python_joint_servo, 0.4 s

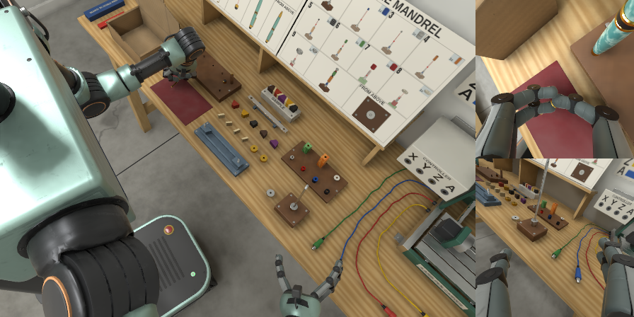R joints -41 58 102 -14 25 119, 408 -351 104, 75 55 -36, 66 -65 39, 126, tips 0 -75 146, 12 74 147, -12 74 147. L joints 7 12 93 -9 -105 147, 431 393 29, -10 36 -93, 86 -43 -26, 0, tips 0 5 128, 12 -4 130, -12 -5 130. Torso joints 841. Base. Camera 170 -336 927, 27 35 -90, 84 -54 4
right.servo_j([-0.718, 1.014, 1.780, -0.244, 0.429, 2.074])
right.gripper.move(0.126)
right.move_thumb(0.000, -0.075, 0.146)
right.move_index(0.012, 0.074, 0.147)
right.move_middle(-0.012, 0.074, 0.147)
left.servo_j([0.119, 0.216, 1.619, -0.161, -1.828, 2.570])
left.gripper.move(0.000)
left.move_thumb(0.000, 0.005, 0.128)
left.move_index(0.012, -0.004, 0.130)
left.move_middle(-0.012, -0.005, 0.130)
torso.move(0.841)
base.move(0.000, 0.000, 0.000)

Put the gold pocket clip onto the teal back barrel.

right.servo_j([-0.718, 1.014, 1.781, -0.245, 0.428, 2.074])
left.servo_j([0.116, 0.170, 1.694, -0.212, -1.899, 2.552])
left.move_thumb(0.000, 0.004, 0.128)
left.move_index(0.012, -0.003, 0.129)
left.move_middle(-0.012, -0.004, 0.129)
